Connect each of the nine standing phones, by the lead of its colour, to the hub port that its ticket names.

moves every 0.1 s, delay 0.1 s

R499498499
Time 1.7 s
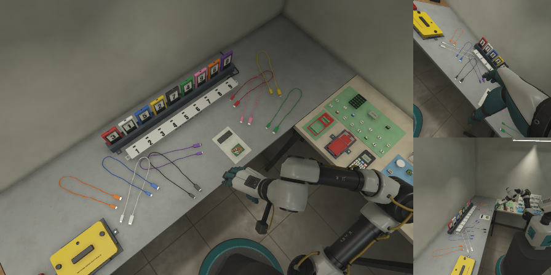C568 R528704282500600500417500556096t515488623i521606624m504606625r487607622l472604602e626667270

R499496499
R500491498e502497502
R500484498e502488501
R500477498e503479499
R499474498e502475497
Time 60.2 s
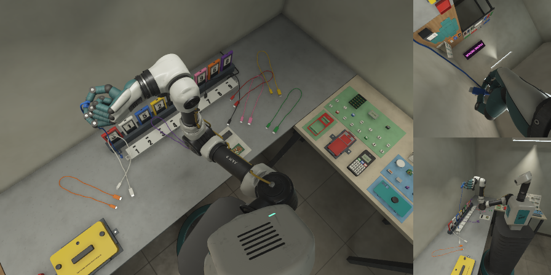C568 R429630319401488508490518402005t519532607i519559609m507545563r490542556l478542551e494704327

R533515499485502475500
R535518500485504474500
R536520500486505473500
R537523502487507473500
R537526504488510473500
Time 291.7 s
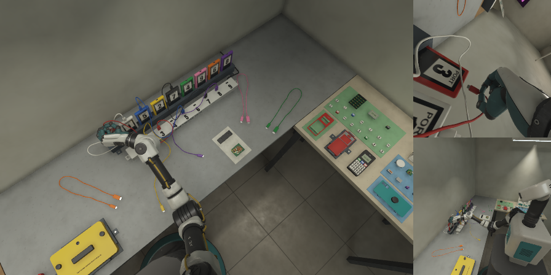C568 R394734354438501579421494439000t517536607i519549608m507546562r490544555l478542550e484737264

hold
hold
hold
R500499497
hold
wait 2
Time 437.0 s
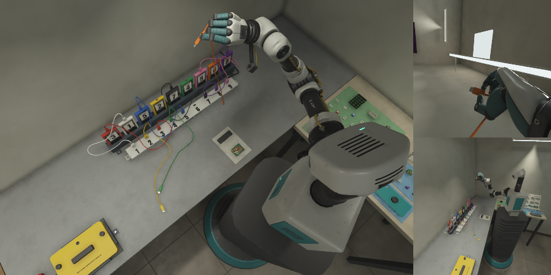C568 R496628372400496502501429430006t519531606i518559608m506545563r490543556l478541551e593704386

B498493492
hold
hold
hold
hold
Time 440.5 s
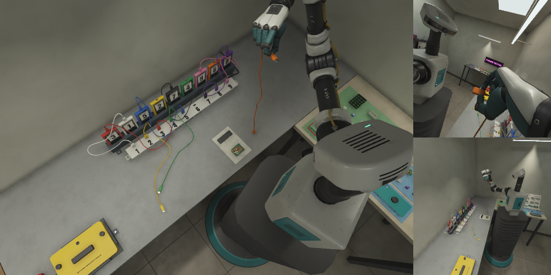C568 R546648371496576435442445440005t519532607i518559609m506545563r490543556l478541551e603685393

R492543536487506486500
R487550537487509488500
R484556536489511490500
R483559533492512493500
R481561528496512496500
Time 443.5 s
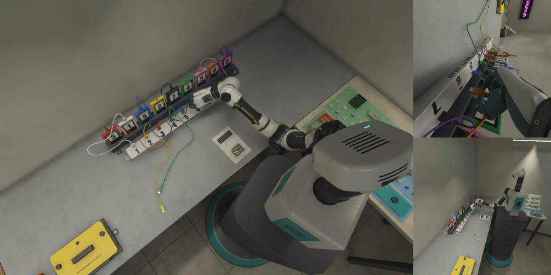C568 R485765404445561557430503429005t518532607i518559609m506545563r490543556l478541551e583747342

R500510499502506510500
R499506500500506509500
R498502500499504507500
R498500499499502504500
R499500499500501502500
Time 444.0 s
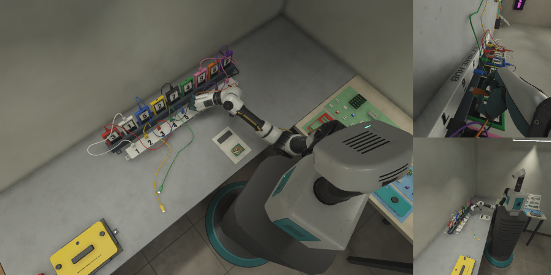C568 R484768404442554561425494434005t518532607i518559609m506545563r490543557l478541551e586749338

R499499499
hold
hold
R501502499503499496500
R502505500505498492500
R501505500503498494500
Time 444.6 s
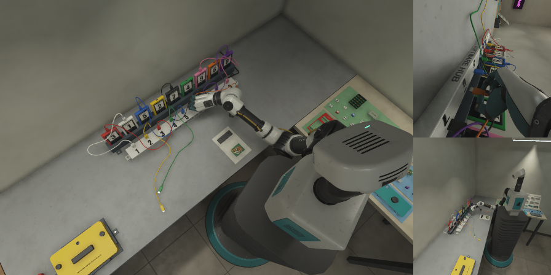C568 R484769404443553562425496434005t518532607i518559609m506545563r490543557l478541551e586749337

R500504499501499497500
R500503499
R500503499
hold
Rt500505497i502491496
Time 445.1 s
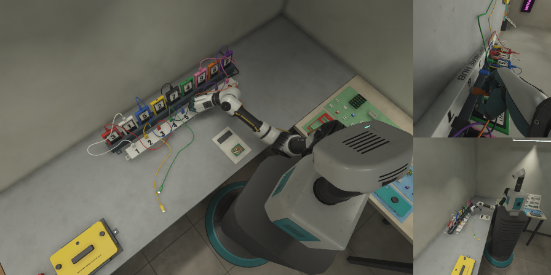C568 R484771405445555563426502433005t518532607i518559609m506545563r490543557l478541551e584749337

Rt500506497i502490495r500500499
Ri502489495
Rt500508496i502488494m500500499
Rt501509495
Rt501510495i503486493
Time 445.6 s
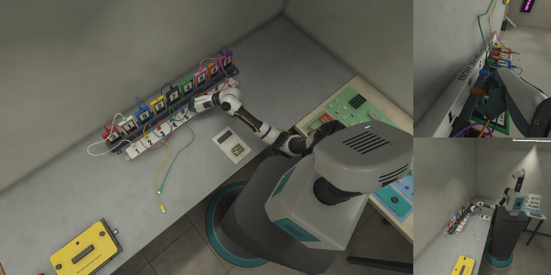C568 R484771405445555563426502433005t518532607i518559610m506545563r490543556l478541551e584749337

hold
hold
hold
hold
R502502501499500501500
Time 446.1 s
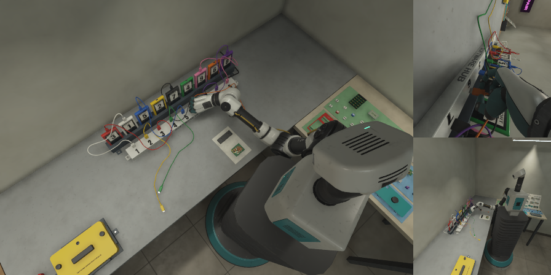C568 R484771404445555563426501433004t518532607i524558610m506545563r490543556l478541551e584749337

R502504501498500503500t502516491i498481487m500500501r500500501
R503506501497500504500t503524484i500474480
R502508501496500504500t504525483i501473478
R501509500495500505500i505472477r500500499
R501510500495500505500t506525483m500500499
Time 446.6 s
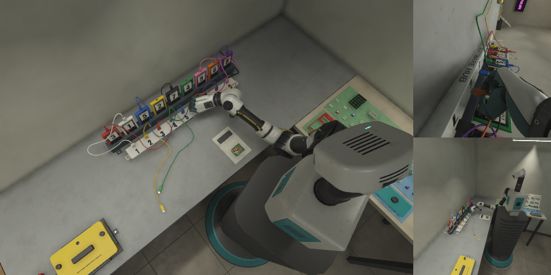C568 R484772405441554561426494433004t515533607i519560610m506545563r490543557l478541551e587748339

R501512500497500504500
R501512500
R501509500
R500508499
hold
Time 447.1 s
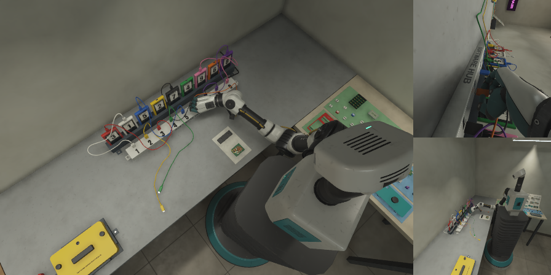C568 R484774405438552559426487434003t514534606i518560610m506545563r490543556l478541551e589748340

hold
R501509499498500500500
R501510499497500501500
R501511499
R501512499498499500500
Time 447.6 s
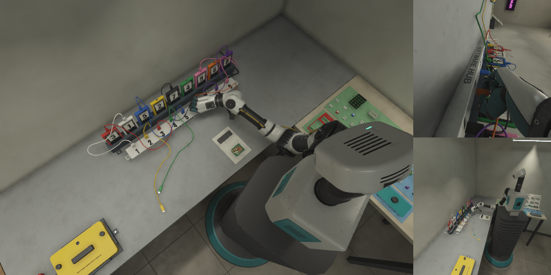C568 R485775405437552558426485434003t514534606i518560610m506545563r490543556l478541551e589748341

hold
R501511498
hold
hold
R500503498t507521488i507472479m500500501
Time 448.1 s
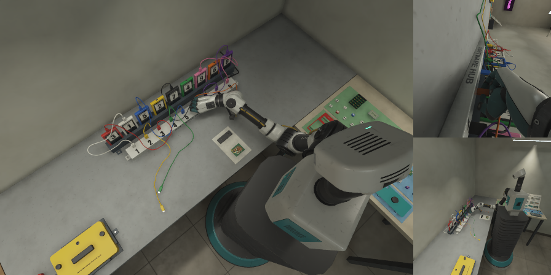C568 R485776405436552557427483434003t514535605i518561611m506545562r490543556l478541551e590748341

R500498499500499500500t505511496i503484489m500499505r500499504l500499501
R500497499t504499500i501499496m500498508r500498508l501498506
R500498499501500500500t502493502i499506497m500498508r500499506l501498508
R500497498502501498500t501493502i495507498m500500506r500499503
R499493498504501497500t501493502i497506498m500501504r500500502
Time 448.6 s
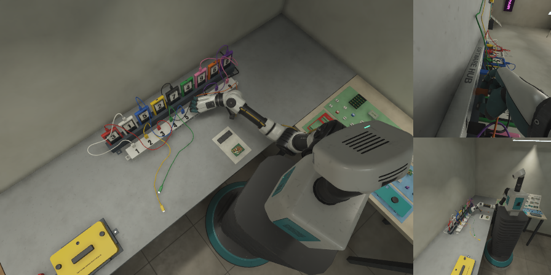C568 R485775405437552557427484434007t517531607i519563608m506542571r490541563l479539557e590748341

R498490498506501497500t500498499i498502499m500501503
R498490499506502497500i499500500r500500502l500500501
R499490499506502497500t500502499i500499501
R499490499505502497500r500499501
R499490499505501497500t500501500r500499501
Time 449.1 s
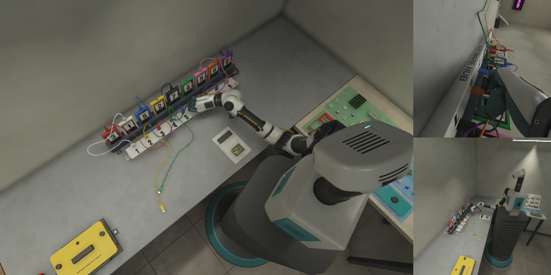C568 R484771405441550563425494434013t517527607i517567608m506543574r490541565l479539560e588749338

R499491499505501497500
R499494499504501498500
hold
R500498499
hold
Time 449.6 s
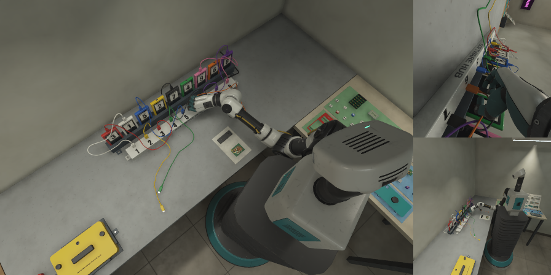C568 R484768406444548568424501436012t517528607i517567608m506543574r490540566l479539560e585749335

hold
hold
Rt500497500i500502500
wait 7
R500498498
R502497497
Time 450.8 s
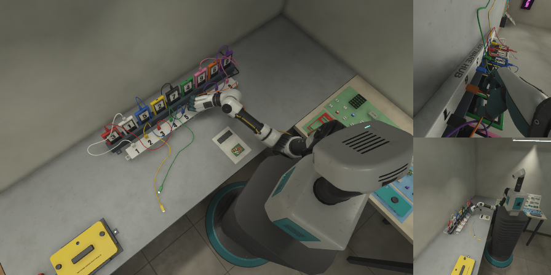C568 R484768406444548568423501436015t517525606i517568608m506543574r490540566l479539560e585749335

R504495494
R508492489
R512488484
R514486481
R514487482
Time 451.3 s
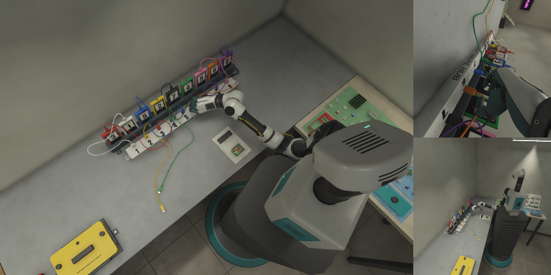C568 R487766402444548568423501436016t517525606i517568608m506543574r490540566l479539560e589750332

R509491489
hold
R499498499
hold
R499499499
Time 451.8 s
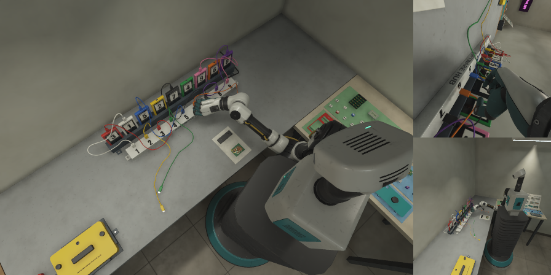C568 R491762397444548568423501436016t517525606i517568608m506543574r490540566l479539560e593751329

hold
R500497498499500500500t500505500i500495500
R505491494496500500500
R511485490492499499500
R518487489485502497500i500498500
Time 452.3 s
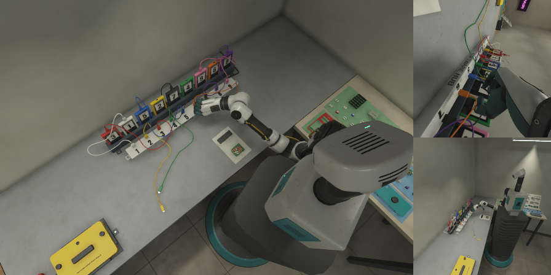C568 R492760395444551566424499436010t517529607i517564608m506543574r490540566l479539560e594751329

R523492491479506495500t500498499i500498499
R524499494476509493500t500503498i501493497m500500498r500501498l500500498
R522503497477510492500t500500499i500498499m499500500r500501500l501500500
R520506498479511491500t501505498i501495498m500500498r500500498l500500498
R518506498481511492500t500500501i499503501m500500501r500500501l500500501
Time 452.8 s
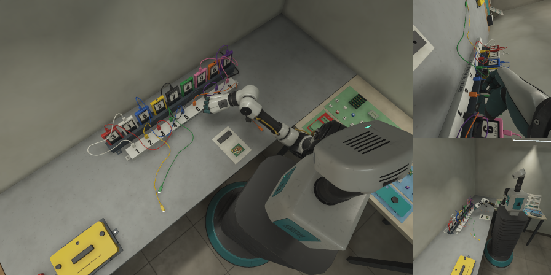C568 R505760392458577548415485449005t517531605i518560606m506543573r490541565l479539559e603749337

R514505498485509494500
R509503498489506495500i499504502
R504501499494503497500
hold
R500499499
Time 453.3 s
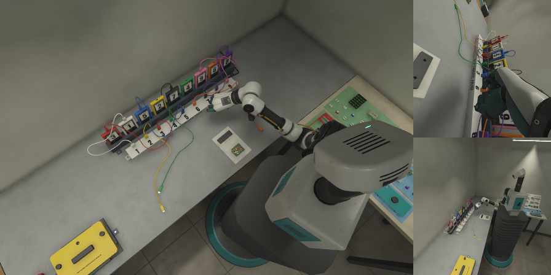C568 R511763391471589534408484463007t517532606i518563608m506543574r490541566l479539560e607747341

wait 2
B501503499
B503514496
B507528492
B510541488
B512550485
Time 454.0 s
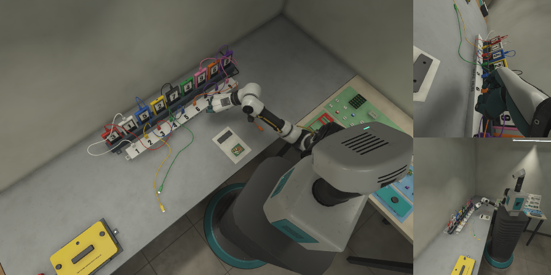C568 R509763389471589534408483464007t517531606i518563608m506543574r490541566l478539560e603747337

B514555483
B514556483
B513552484
B511543487
B508532490
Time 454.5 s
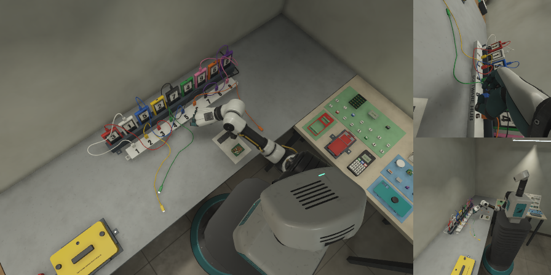C568 R491763371473589537406484470007t517531606i518563608m506543574r490541566l479539560e584747316

B505520494
B502509497
B501511496
B503523492
B506538488
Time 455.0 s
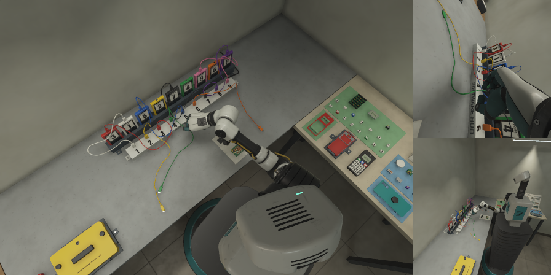C568 R486764367474589537405484472007t517531606i518563608m506543574r490541566l478539560e577746308

B507550485
B508556483
B509558482
B509554483
B507546485
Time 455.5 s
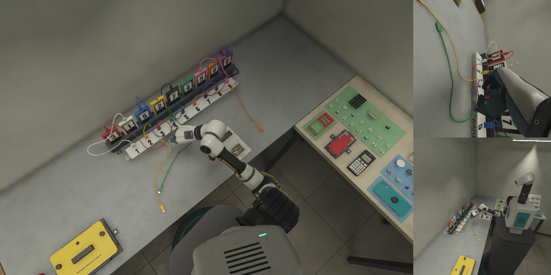C568 R471763350476589539404484478007t517531606i518563608m506543574r490541566l479539560e559747287

B505534489
B503520494
B501509497
B501510497
B501521493
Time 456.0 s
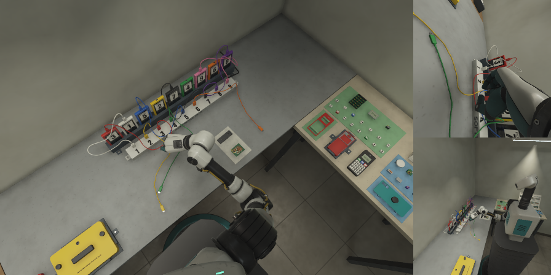C568 R463763343478589540403484481007t517531606i518563608m506543574r490541566l479539560e549746277

B502536489
B503548486
B503556483
R496498498 B503557482
B503554483
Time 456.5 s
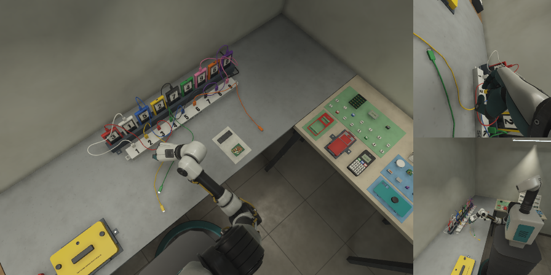C568 R453763331479589540402484486007t517531606i518563608m506543574r490541566l479539560e534747260

B503548485
B502538488
B502526492
B501512497
hold
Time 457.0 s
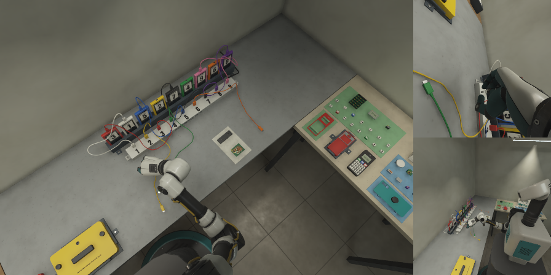C568 R440763318482589542402484491007t517531606i518563608m506543574r490541566l478539560e520746244

hold
hold
hold
hold
hold
